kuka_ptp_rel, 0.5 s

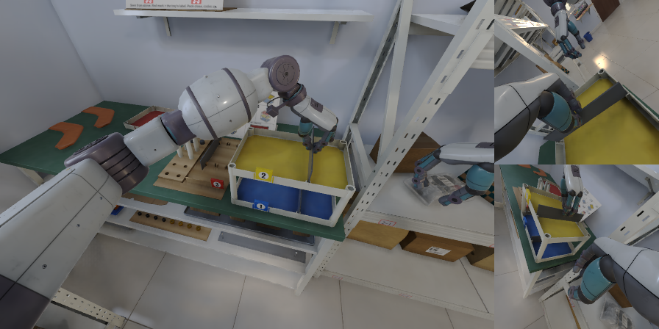R joints -23 75 58 127 87 -66 1, 514 -467 230, 0 0 -100, 91 41 0, 34, tips 22 30 154, 29 85 155, 6 85 154. L joints 100 13 -66 87 91 -69 -43, 703 -222 228, 16 -13 -98, 29 96 -8, 0, tips 20 -46 153, 31 -64 154, 9 -64 154. Torso joints 450. Base. Head -1 42. Camera 215 -2 593, 74 -1 -67, -2 -100 0

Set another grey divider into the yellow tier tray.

R: GRIP(34.3)
L: PTP_REL {A1 -1.16, A2 0.26, A3 -0.25, A4 0.09, A5 -0.84, A6 0.81, A7 0.12}
